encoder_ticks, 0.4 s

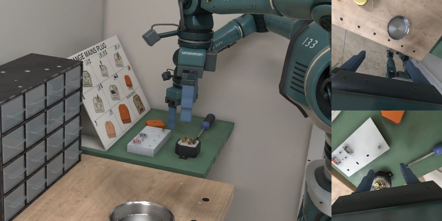R joints 96 65 -120 103 -94 65 -111, 424 -354 70, 1 0 -100, -52 -85 0, 70. L joints -20 131 34 118 127 -79 44, 364 262 341, 0 0 -100, 0 -100 0, 110. Torso joints 505. Base. Camera 304 1292 694, 9 -94 -34, -99 -13 7
3137,2791,683,3217,983,2788,785,70,1818,3538,2439,3389,3498,1146,2547,110,505,0,0,2048

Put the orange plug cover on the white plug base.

3114,2741,695,2970,1095,2786,846,80,1818,3538,2439,3389,3498,1146,2547,110,505,0,0,2048
